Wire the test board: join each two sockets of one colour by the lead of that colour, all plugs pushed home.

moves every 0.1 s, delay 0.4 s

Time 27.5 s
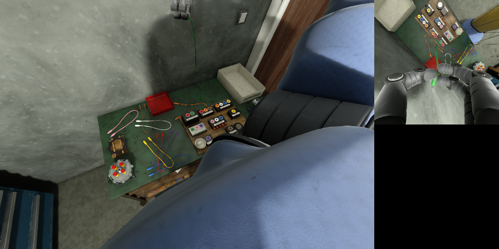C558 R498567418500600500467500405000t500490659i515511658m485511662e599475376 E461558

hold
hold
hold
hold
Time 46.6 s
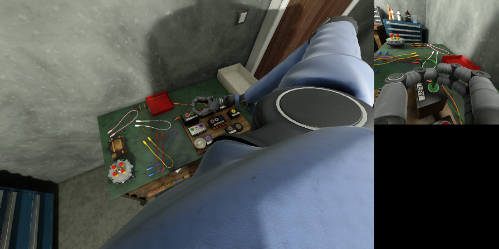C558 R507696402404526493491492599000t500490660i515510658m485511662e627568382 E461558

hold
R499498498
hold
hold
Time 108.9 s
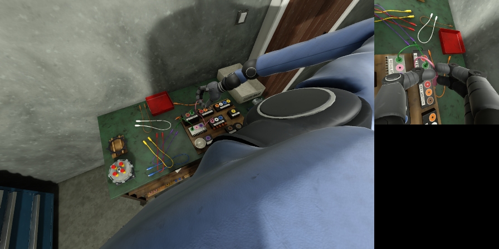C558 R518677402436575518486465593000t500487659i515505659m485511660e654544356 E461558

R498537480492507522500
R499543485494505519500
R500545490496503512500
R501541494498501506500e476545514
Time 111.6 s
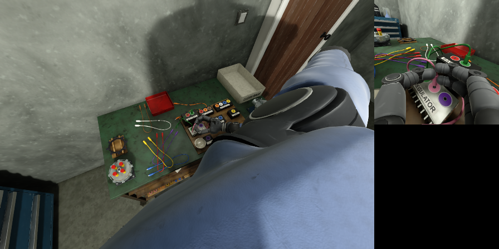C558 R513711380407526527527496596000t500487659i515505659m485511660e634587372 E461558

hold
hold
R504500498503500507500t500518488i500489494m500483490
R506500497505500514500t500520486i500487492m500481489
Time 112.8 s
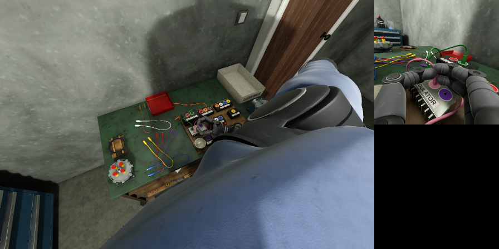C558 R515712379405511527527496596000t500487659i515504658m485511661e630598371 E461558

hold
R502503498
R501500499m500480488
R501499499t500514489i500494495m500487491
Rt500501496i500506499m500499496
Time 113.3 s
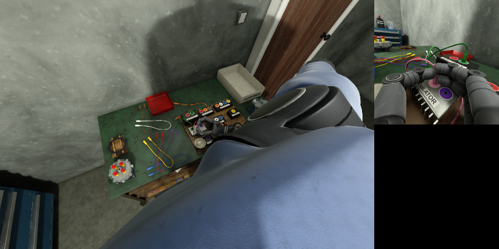C558 R516713380405511528528496596000t500487659i515504658m485511661e630599371 E461558

Rt500492500i500515501m500508498
Rt500491501i500516502m500510500
Rt500491501m500511501
Rt500496500i500505501m500508501
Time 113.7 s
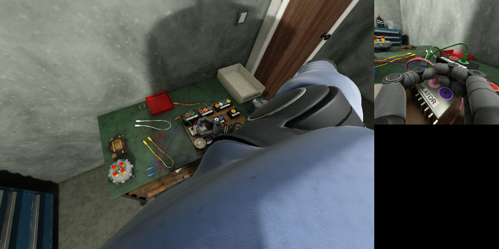C558 R515712379405512528527497596000t500487659i515504658m485510661e630598371 E461558

Rt500499499i500501500m500505500
Rt500501499
Rm500501500
hold
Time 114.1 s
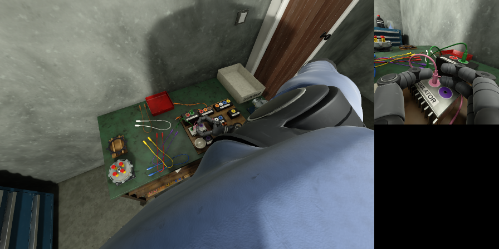C558 R516713379405512528527497596018t500479660i515519660m485519660e630598371 E461558

Rm500499500
Rm500498500
Rm500497500
hold
Rm500498500
hold
R499499499
hold
R500499499m500499501
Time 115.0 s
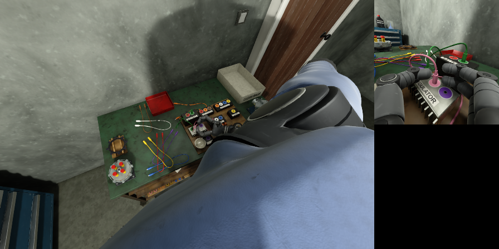C558 R516713379405512528527497596020t500478658i515521660m485521660e630598371 E461558

hold
R500499499
hold
R503492497t500501500i500499500m500498499e500496502
R510481495t500504499i500497499m500496498
R512472493507498494500t500501500i500499500m500498499
R509469491518496484500t500504498i500497498m500496498
R501473489525493476500t500499501i500500501m500502501
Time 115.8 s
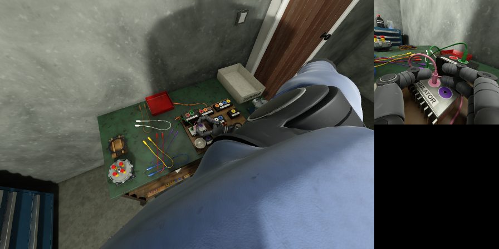C558 R516712379405512528527497596019t500478658i515521660m485519661e630598371 E461558

R493481484528490472500i500500501
R488488481528487471500m500503501
R487492482528483470500
R487494483526480470500
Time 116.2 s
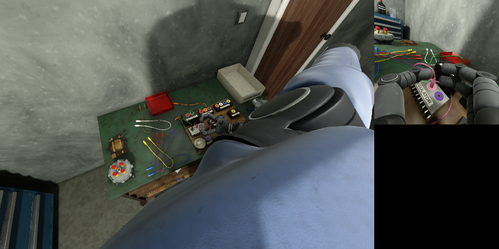C558 R520703377406519528524481595014t500481658i515519659m485516659e637584370 E461558

R487494483525478470500
R488495483524475471500
R488496484522473472500
R487497484520471473500
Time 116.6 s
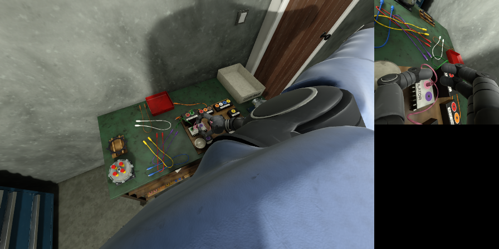C558 R515698369417550524483435574016t500480659i515519660m485518660e645565366 E461558

R487498485518469473500
R487499485516467475500
R488498486513467477500
R488499486511467479500e466520528
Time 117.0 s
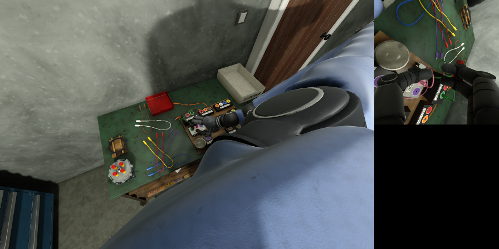C558 R511697363433572519438431538016t500480659i515519660m485519660e647560365 E461558

R487499487509465480500
R486499485509459478500
R486499485508458479500
R487500485505460481500
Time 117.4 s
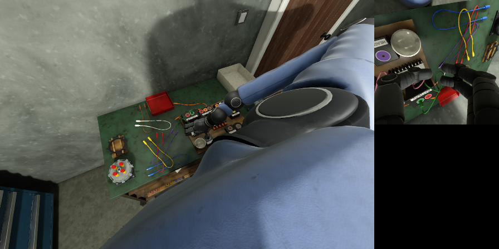C558 R507697356457589512411460478016t500480659i515519660m485519660e640566371 E461558

R487500484503459483500
R487500484502458484500
R488501483501457487500
R488501483499457489500
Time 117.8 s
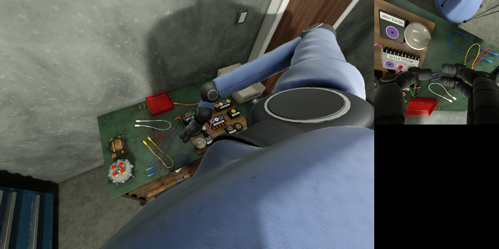C558 R503697350478597506433489426017t500480659i515519660m485519660e620576387 E461558

R488502482500456493500
R489502482500457497500e470508507
R489503481500456499500e476506505
R489503482500456499500
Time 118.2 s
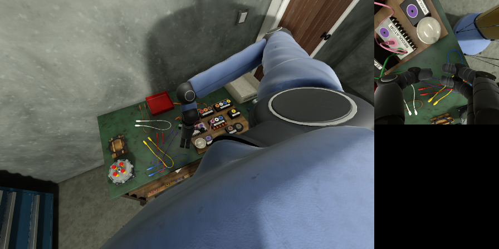C558 R499697345494600502484501401017t500480659i515519660m485519660e592585399 E461558

R489503482500456499500
R488503482500456500500e478506503
R488505482500457500500e469492508
R488506482500457500500e458478512
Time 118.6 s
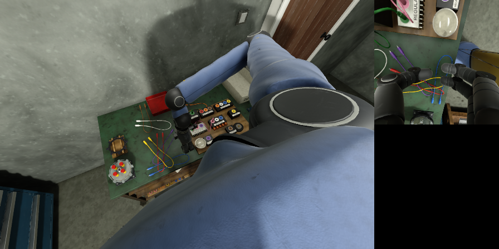C558 R494699337500600500557500418017t500480659i515519660m485519660e576589403 E461558

R487507481500457500500e457480510
R486509480500457500500e458488506
R487512479499459500500e464499500
R487514479499463500500
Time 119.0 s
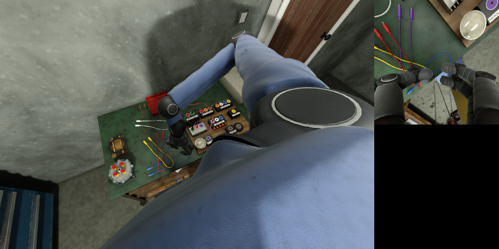C558 R489701330500600500596500472017t500480659i515519660m485519660e561591406 E461558

R488517479500476500500
R489517482500492500500
R493511488
hold
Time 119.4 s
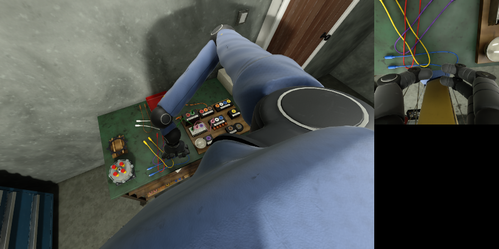C558 R484706322500600500593500536017t500480659i515519660m485519660e540586409 E461558

hold
hold
hold
hold
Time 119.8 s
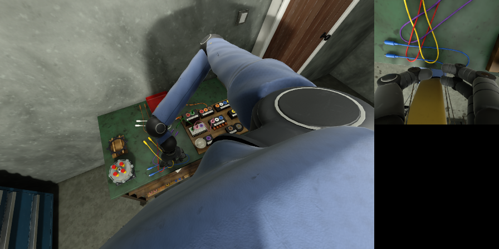C558 R480713316500600500587500549017t500480659i515519660m485519660e530594406 E461558

R497509503500501500500
R495520508
R495527511500502500500
R495529511500503500500e516511497
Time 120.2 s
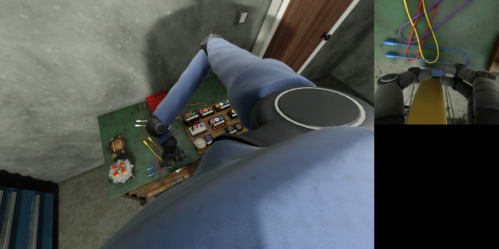C558 R480713316500600500588500548017t500480659i515519660m485519660e530594406 E461558

R497525507e512510497
R499519502501500501500e510509497
R500512499
R500508499
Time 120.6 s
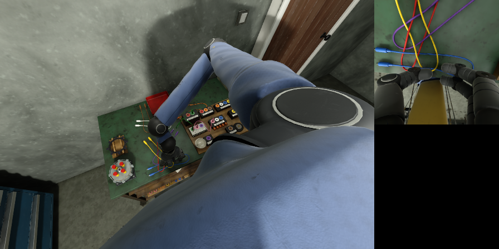C558 R478722320501600500589500546017t500480659i515519660m485519660e534598405 E461558

R501504498
hold
R500500499
hold
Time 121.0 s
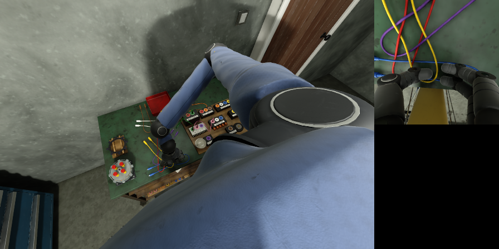C558 R477730321500600500589500545017t500480659i515519660m485519660e535602403 E461558

hold
hold
R499500499t500501499
R499502499
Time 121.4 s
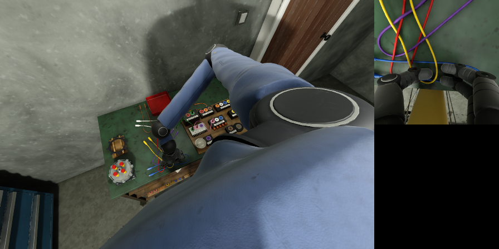C558 R477732321500600500589500545016t500480659i515518660m485519660e536603403 E461558

hold
hold
hold
Rt500505501i500496501m500495501
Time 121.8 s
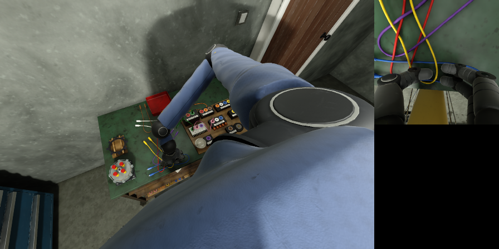C558 R477732321500600500589500545016t500480658i515519660m485519660e536603403 E461558

hold
Ri500501500m500495500
Rt500504500i500502500m500495500
Rm500495500
Rt500503500m500495500
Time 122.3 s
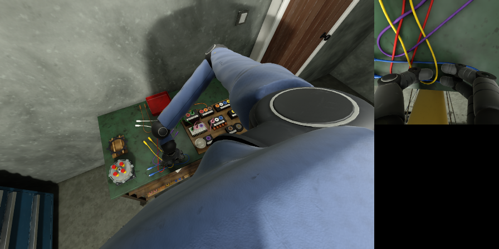C558 R477732322500600501589500545014t500481658i515518659m485518660e536603403 E461558

Rt500503500m500495500
Rt500503500m500495500
Rt500503500m500495500
Rt500504500m500495500
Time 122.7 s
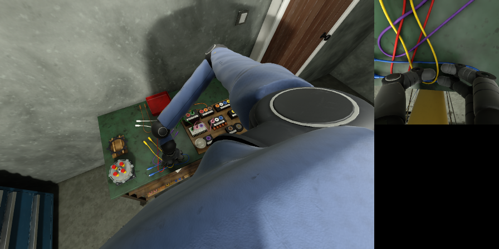C558 R477732321500600500589500545007t500486658i515518659m485512660e536603403 E461558

Rm500495500
Rt500501499i500499500m500498499
Rt500505496i500495499m500494497
Rt500510493i500492497m500491495
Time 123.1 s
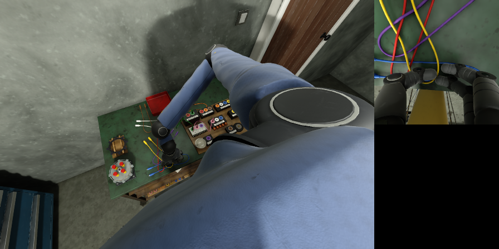C558 R477732321500600500589500546002t500489659i515518659m485508660e536603403 E461558

R500501498t500511493i500491497m500490495
hold
Rt500509494i500495498m500490495
hold
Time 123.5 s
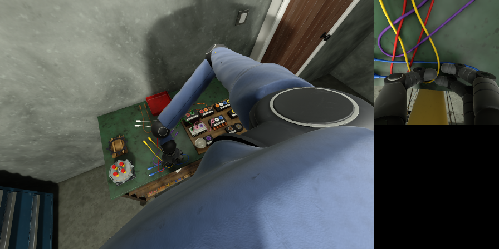C558 R477732322500600500589500546000t500490659i515518659m485507660e536603403 E461558

hold
R500497498
R500495498
R500492498m500490495
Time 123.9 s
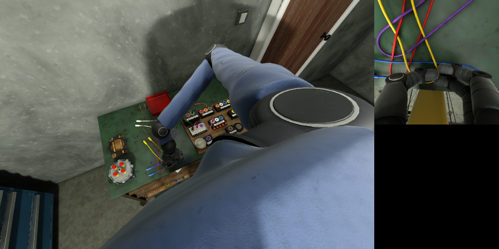C558 R477732321500600500589500546000t500493657i515511657m485506659e536603403 E461558

R500489498t500509494
R500488499
R500489499
R500493498
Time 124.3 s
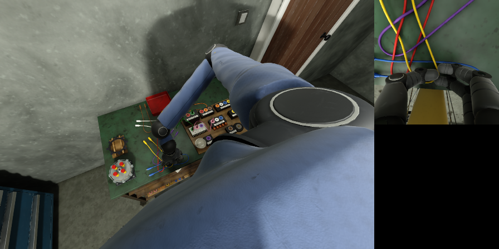C558 R477731321500600500589500545000t500493657i515511657m485506659e536603403 E461558

hold
hold
hold
R501486497
